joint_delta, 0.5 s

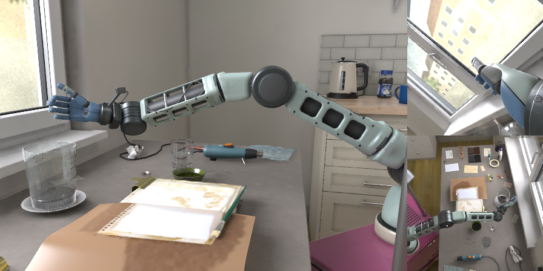R joints -56 56 -2 54 -49 -48 138, 684 809 253, -62 76 17, 78 61 14, 0, tips 54 80 67, 19 68 88, 4 70 93, -11 66 89, -27 57 77. Camera -283 863 348, 88 -43 -20, -44 -90 0

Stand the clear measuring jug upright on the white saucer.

done
